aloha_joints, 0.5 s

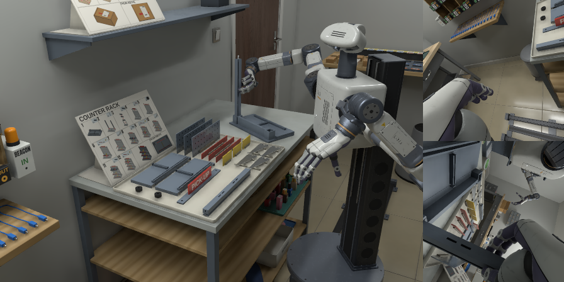R joints 59 112 -75 89 -4 84 -1, 375 -514 187, 84 41 -34, -45 89 -2, 16, tips 16 32 124, 23 63 125, 5 62 125, -10 43 56, -21 38 54. L joints -35 74 79 111 88 -97 5, 363 532 247, 0 0 -100, -100 0 0, 96, tips 15 12 123, 21 -106 124, 4 -106 125, -13 -107 122, -28 -104 102. Torso joints 583. Base. Camera 786 1482 791, -12 -91 -40, -99 14 -2
[-0.619, 1.285, 1.380, 1.943, 1.529, -1.697, 0.091, 1.00, 0.015, 0.012, 0.123, 0.021, -0.106, 0.124, 0.004, -0.106, 0.125, -0.013, -0.107, 0.122, -0.028, -0.104, 0.102, 1.030, 1.949, -1.309, 1.557, -0.075, 1.459, -0.019, 0.17, 0.016, 0.032, 0.124, 0.023, 0.063, 0.125, 0.005, 0.062, 0.125, -0.010, 0.043, 0.056, -0.021, 0.038, 0.054, 0.583, 0.000, 0.000, 0.000]

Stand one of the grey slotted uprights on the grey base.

[-0.619, 1.286, 1.379, 1.943, 1.529, -1.697, 0.092, 1.00, 0.015, 0.012, 0.123, 0.021, -0.106, 0.124, 0.004, -0.106, 0.125, -0.013, -0.107, 0.122, -0.028, -0.104, 0.102, 1.027, 1.942, -1.327, 1.555, -0.072, 1.453, -0.040, 0.01, 0.018, 0.057, 0.114, 0.021, 0.050, 0.121, 0.005, 0.050, 0.120, -0.010, 0.043, 0.055, -0.020, 0.038, 0.054, 0.583, 0.000, 0.000, 0.000]
